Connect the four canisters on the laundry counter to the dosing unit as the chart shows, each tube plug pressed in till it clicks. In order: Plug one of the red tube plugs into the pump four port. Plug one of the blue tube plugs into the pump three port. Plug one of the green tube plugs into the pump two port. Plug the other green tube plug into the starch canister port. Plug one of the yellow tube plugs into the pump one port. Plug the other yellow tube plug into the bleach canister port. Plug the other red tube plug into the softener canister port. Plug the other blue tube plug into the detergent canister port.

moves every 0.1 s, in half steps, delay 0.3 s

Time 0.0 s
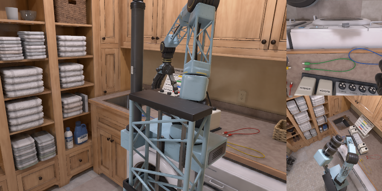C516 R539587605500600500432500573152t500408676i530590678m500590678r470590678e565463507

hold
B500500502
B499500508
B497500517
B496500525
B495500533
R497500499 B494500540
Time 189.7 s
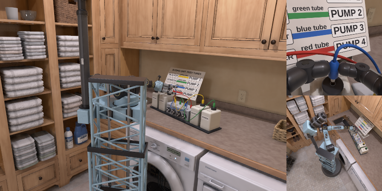C516 R566623753591522536537500407010t500482658i530594676m500515660r470594677e405594670

R500508500m500488494
R502506501
hold
R500504500
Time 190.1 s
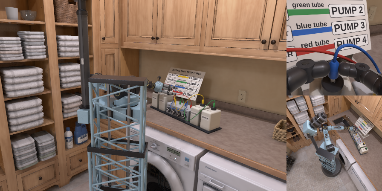C516 R566625753590523536537499407010t500482658i530594676m500515660r470594677e405592670

hold
Rm500486493
Rt500510494m500484491
Rt500509495m500486493
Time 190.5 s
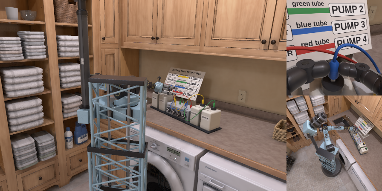C516 R566625753590523536537499407010t500482658i530594676m500515660r470594677e405593670

Rt500511494m500483491
R501506498t500512493m500481489
R501508498503500499500t500514492m500478487
R502510501t500515491m500476485
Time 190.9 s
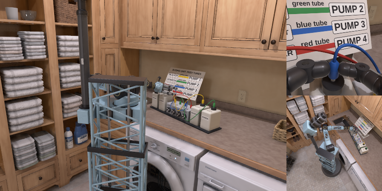C516 R566625753590523536537499407010t500482658i530594676m500515660r470594677e405593670

R502512501t500516491m500475485
R502512501m500475484
R500512500
R502516501
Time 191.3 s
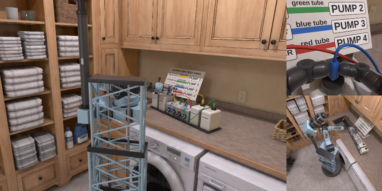C516 R567627753590522536537500407009t500482658i530594676m500515660r470594677e405595670

R502520501
R502524501
R502524501
R502524501
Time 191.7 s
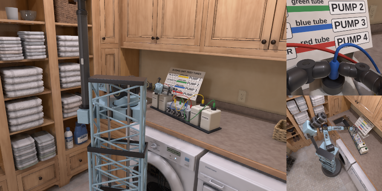C516 R566628753590522537537501407009t500483658i530594676m500515660r470594677e405596670

R502526501
R502526501
Rt500515491i500501500m500475484r500501499
R503512499t500510494i500508496m500482489r500509496
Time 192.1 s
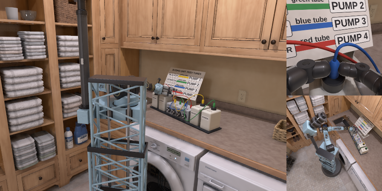C516 R566629753591522537537501407009t500483657i530594676m500516660r470594677e405599669

R503502499t500499499i500517491m500496496r500520489
R503498499t500492500i500523487m500507499r500521488
R503494499t500491501i500518489m500509500r500522486
R503492499t500491502i500515489m500509501r500523483
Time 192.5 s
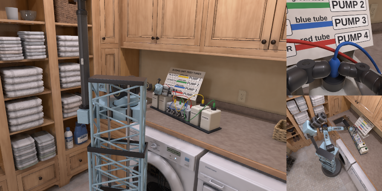C516 R566629753590522537537501407010t500482657i530601673m500516660r470600674e405597669

R501494498t500495501m500505501r500522481
Rt500499500m500501500r500516485
Ri500502498r500510489
Rm500499500
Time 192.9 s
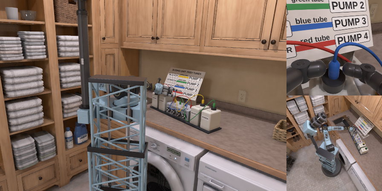C516 R567628753590522537537501407027t500474658i530622659m500524660r470624658e405596670

Rr500502498
Rr500498502
R498498499r500496504
R490496497r500493507
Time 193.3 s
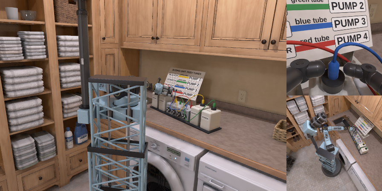C516 R567628753590522536537500407026t500474658i530624657m500524660r470631650e405596670

R478494489
R464488483
R449482476t500498500m500502500
R432476470t500497500m500503500
R418468465t500498500m500502500
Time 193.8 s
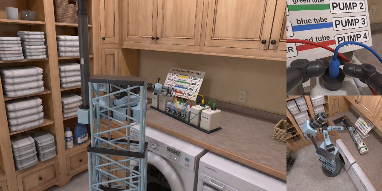C516 R563627751590522536537500407026t500474658i530624657m500524660r470625656e401596667

R411456462t500496500m500504500
R409448461t500499500m500501500
R411440462t500496500m500504500
R417434464t500499500m500501500
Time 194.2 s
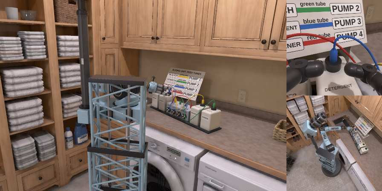C516 R547621745590522537538500407031t500472658i530624657m500526660r470625657e386597654

R428436468t500496500m500504500
R441442474t500495500m500505500
R458452481
R471464487
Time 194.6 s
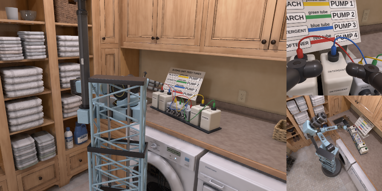C516 R528608737590522537538500408036t500469658i530624657m500529660r470625657e373596639

R485480493m500501500e489490487
Re494494494
R500500500502500501500
hold
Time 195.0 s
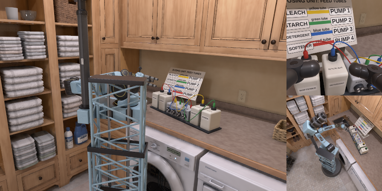C516 R520599734590522537538500407045t500465658i530624657m500534660r470625657e369594633

hold
hold
R502500501
hold
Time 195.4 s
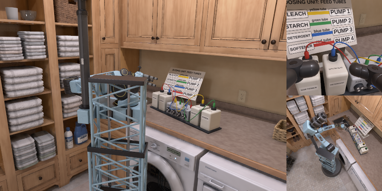C516 R519599733590522537538501407046t500465658i530624657m500534660r470625657e369593633

hold
hold
hold
hold
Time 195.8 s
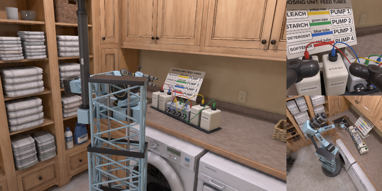C516 R519599734590522537538501407046t500465658i530624657m500534660r470625657e369594633

hold
hold
hold
hold
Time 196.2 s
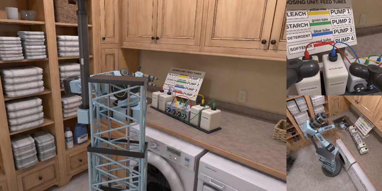C516 R519599734590522537538501407046t500465658i530624657m500534660r470625657e369593633

done
